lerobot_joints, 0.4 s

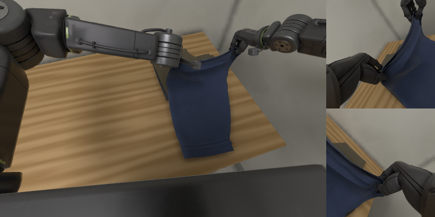R joints 119 68 -135 106 66 -25 37, 572 -315 958, 22 6 -97, 93 29 23, 0, tips 13 30 104, 19 42 106, 2 43 108, -11 39 102, -23 40 92. L joints 98 12 -105 104 45 -68 90, 521 -88 958, 16 -5 -99, -94 28 -17, 0, tips 15 -35 104, 19 -50 105, 3 -44 107, -11 -39 102, -23 -41 92. Torso joints 695. Base. Head -5 60. Camera 119 -8 1348, 50 -4 -87, -9 -100 0
{"right_j1.pos": 119.4, "right_j2.pos": 68.2, "right_j3.pos": -134.7, "right_j4.pos": 105.8, "right_j5.pos": 65.9, "right_j6.pos": -24.6, "right_j7.pos": 37.3, "right_grip.pos": 0, "right_thumb_x.pos": 12.9, "right_thumb_y.pos": 29.8, "right_thumb_z.pos": 104.2, "right_index_x.pos": 18.8, "right_index_y.pos": 42.1, "right_index_z.pos": 105.5, "right_middle_x.pos": 2.4, "right_middle_y.pos": 43.3, "right_middle_z.pos": 107.9, "right_ring_x.pos": -11.1, "right_ring_y.pos": 39.2, "right_ring_z.pos": 102.3, "right_little_x.pos": -23.0, "right_little_y.pos": 40.2, "right_little_z.pos": 91.9, "left_j1.pos": 98.1, "left_j2.pos": 11.6, "left_j3.pos": -105.3, "left_j4.pos": 103.6, "left_j5.pos": 45.4, "left_j6.pos": -67.9, "left_j7.pos": 90.4, "left_grip.pos": 0, "left_thumb_x.pos": 15.4, "left_thumb_y.pos": -34.8, "left_thumb_z.pos": 104.1, "left_index_x.pos": 18.5, "left_index_y.pos": -49.9, "left_index_z.pos": 105.0, "left_middle_x.pos": 3.3, "left_middle_y.pos": -43.9, "left_middle_z.pos": 107.4, "left_ring_x.pos": -10.6, "left_ring_y.pos": -39.1, "left_ring_z.pos": 102.5, "left_little_x.pos": -22.8, "left_little_y.pos": -41.1, "left_little_z.pos": 92.0, "t1.pos": 694.9, "forward.pos": 0.0, "left.pos": 0.0, "turn_left.pos": 0.0, "pan.pos": -5.0, "tilt.pos": 60.0}

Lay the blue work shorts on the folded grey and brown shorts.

{"right_j1.pos": 109.3, "right_j2.pos": 59.9, "right_j3.pos": -127.8, "right_j4.pos": 94.8, "right_j5.pos": 77.2, "right_j6.pos": -25.5, "right_j7.pos": 27.8, "right_grip.pos": 0, "right_thumb_x.pos": 19.4, "right_thumb_y.pos": 69.2, "right_thumb_z.pos": 79.5, "right_index_x.pos": 13.6, "right_index_y.pos": 16.4, "right_index_z.pos": 90.9, "right_middle_x.pos": 4.9, "right_middle_y.pos": 26.3, "right_middle_z.pos": 98.0, "right_ring_x.pos": -10.9, "right_ring_y.pos": 39.4, "right_ring_z.pos": 102.5, "right_little_x.pos": -23.0, "right_little_y.pos": 40.2, "right_little_z.pos": 91.9, "left_j1.pos": 95.0, "left_j2.pos": 10.4, "left_j3.pos": -106.7, "left_j4.pos": 94.4, "left_j5.pos": 48.1, "left_j6.pos": -63.3, "left_j7.pos": 85.5, "left_grip.pos": 0, "left_thumb_x.pos": 19.0, "left_thumb_y.pos": -72.2, "left_thumb_z.pos": 78.6, "left_index_x.pos": 16.9, "left_index_y.pos": -28.9, "left_index_z.pos": 94.9, "left_middle_x.pos": 5.1, "left_middle_y.pos": -27.7, "left_middle_z.pos": 98.1, "left_ring_x.pos": -10.6, "left_ring_y.pos": -39.0, "left_ring_z.pos": 102.5, "left_little_x.pos": -22.8, "left_little_y.pos": -41.0, "left_little_z.pos": 92.0, "t1.pos": 694.1, "forward.pos": 0.1, "left.pos": 0.0, "turn_left.pos": 0.0, "pan.pos": -5.1, "tilt.pos": 60.0}
